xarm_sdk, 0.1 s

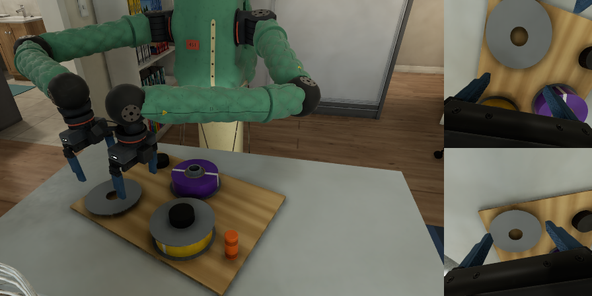R 854 -82 92, 3 13 -99, -97 26 0, 102. L 891 54 91, -3 -9 -100, -97 26 0, 102. Camera 1398 406 534, -83 -22 -52, -24 97 -2
right.set_servo_cartesian([854.2, -82.4, 91.6, 179.8, 7.9, -105.2])
right.set_gripper_position(788)
left.set_servo_cartesian([891.4, 54.1, 91.4, 179.8, -5.3, -104.9])
left.set_gripper_position(790)

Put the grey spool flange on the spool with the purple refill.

right.set_servo_cartesian([868.5, -102.0, 71.9, 180.0, 7.3, -101.3])
left.set_servo_cartesian([896.5, 38.6, 71.9, 179.8, -5.2, -101.0])
